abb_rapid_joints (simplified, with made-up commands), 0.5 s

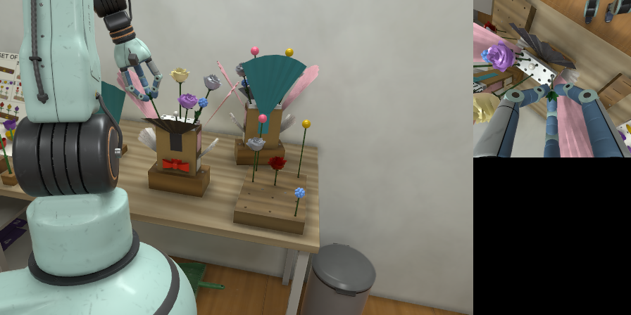R joints 9 11 106 -22 58 -57, 415 -153 255, -6 -34 -94, 48 82 -32, 10, tips 0 -13 146, 12 6 146, -12 6 146. Torso joints 273. Base. Camera -524 -73 570, 83 -31 -47, -31 -95 7
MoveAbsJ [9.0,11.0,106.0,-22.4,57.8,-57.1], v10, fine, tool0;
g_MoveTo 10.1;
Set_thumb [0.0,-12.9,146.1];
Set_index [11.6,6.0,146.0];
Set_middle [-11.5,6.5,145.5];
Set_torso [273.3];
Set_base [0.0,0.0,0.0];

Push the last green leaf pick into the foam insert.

MoveAbsJ [10.0,12.8,107.7,-23.2,54.2,-56.5], v50, fine, tool0;
g_MoveTo 0.0;
Set_thumb [0.0,-3.2,141.5];
Set_index [-1.7,-0.8,138.9];
Set_middle [0.3,-0.6,138.9];
